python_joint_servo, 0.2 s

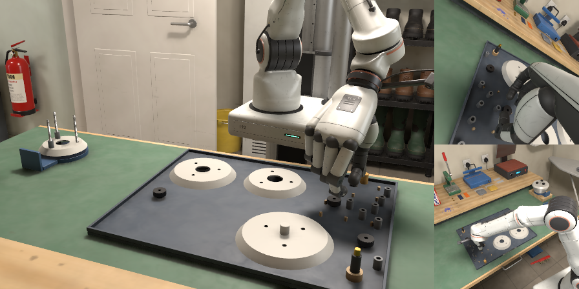R joints -43 21 105 -61 46 76, 571 357 868, 0 0 -100, 99 -16 0, 16, tips 24 40 155, 25 93 157, 9 62 106, -14 57 94, -30 55 84. Torso joints 440. Base. Camera 1359 527 1263, -81 -46 -36, -50 87 0
arm.servo_j([-0.759, 0.375, 1.841, -1.060, 0.802, 1.325])
arm.gripper.move(0.016)
arm.move_thumb(0.024, 0.040, 0.155)
arm.move_index(0.025, 0.093, 0.157)
arm.move_middle(0.009, 0.062, 0.106)
arm.move_ring(-0.014, 0.057, 0.094)
arm.move_little(-0.030, 0.055, 0.084)
torso.move(0.440)
base.move(0.000, 0.000, 0.000)

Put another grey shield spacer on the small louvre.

arm.servo_j([-0.761, 0.393, 1.837, -1.071, 0.792, 1.347])
arm.gripper.move(0.011)
arm.move_thumb(0.024, 0.045, 0.155)
arm.move_index(0.025, 0.088, 0.157)
arm.move_ring(-0.014, 0.058, 0.093)
arm.move_little(-0.030, 0.056, 0.084)
